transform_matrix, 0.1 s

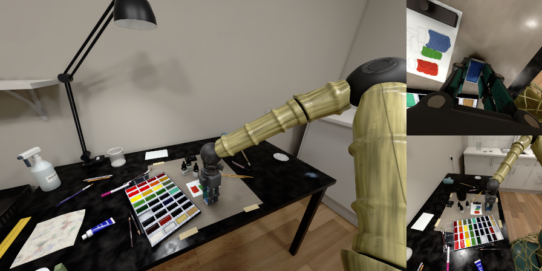R 591 -216 29, 0 -1 -100, -98 -22 0, 29. Base. Camera 138 -30 561, 86 -29 -42, -32 -95 0
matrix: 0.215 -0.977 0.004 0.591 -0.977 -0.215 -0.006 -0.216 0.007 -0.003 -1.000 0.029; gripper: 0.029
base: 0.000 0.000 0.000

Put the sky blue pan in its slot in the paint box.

matrix: 0.223 -0.973 0.065 0.592 -0.975 -0.223 0.011 -0.198 0.003 -0.065 -0.998 0.052; gripper: 0.025
